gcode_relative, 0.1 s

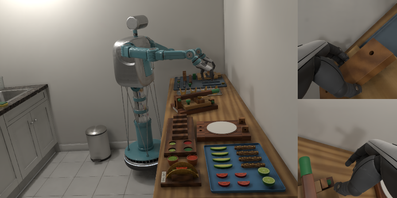R 703 -375 222, 4 16 -99, 97 -25 -1, 28, tips 14 17 124, 15 77 125, 6 43 74. L 612 479 96, -2 0 -100, -98 -20 2, 50, tips 15 -14 124, 24 -79 125, 7 -80 125. Base. Camera 950 -2261 734, -34 89 -31, 94 32 -11

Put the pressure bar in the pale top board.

T1 G91 G1 X0.0 Y0.0 Z0.0 A0.0 B0.0 C0.0 S28.2
T2 G91 G1 X0.0 Y0.1 Z-4.4 A0.0 B0.0 C0.0 S35.7
